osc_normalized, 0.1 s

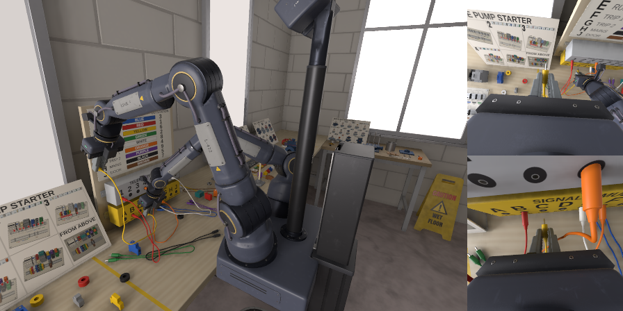R 624 75 77, 44 0 -90, 0 -100 0, 11. L 572 287 384, 50 1 -87, 1 -100 0, 11. Base. Camera -167 678 679, 47 -82 -32, -86 -51 4

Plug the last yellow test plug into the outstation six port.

[0.010, 0.001, -0.001, 0.001, -0.066, -0.006, 1.00, -0.001, 0.000, 0.002, 0.000, 0.000, 0.000, 1.00, 0.000, 0.000, 0.000]
